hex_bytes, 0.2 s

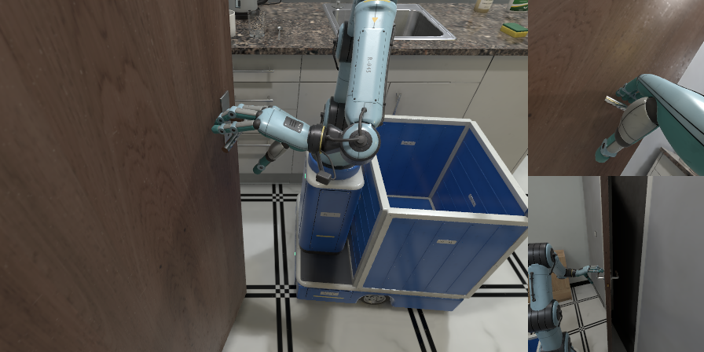R -53 467 579, -73 64 22, -62 -77 16, 114, tips 18 -13 147, 25 124 148, 5 125 149, -15 125 145, -33 123 122. Camera 1464, 0 69 72, 100 -1 0

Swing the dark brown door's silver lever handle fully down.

7DE7538B08177146E6000800800800800800800800800800800800800800800800
